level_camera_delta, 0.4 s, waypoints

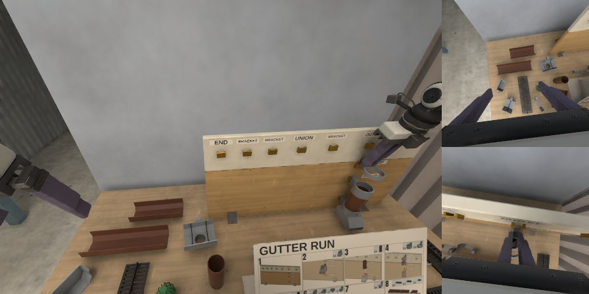R 507 371 482, -3 96 29, 99 0 11, 14. L -313 264 197, -4 94 34, 99 0 11, 128. Base. Camera 656, 0 54 84, 100 0 0

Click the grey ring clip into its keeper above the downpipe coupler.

R499511504499501500486 L500500500499500500500 B500500500
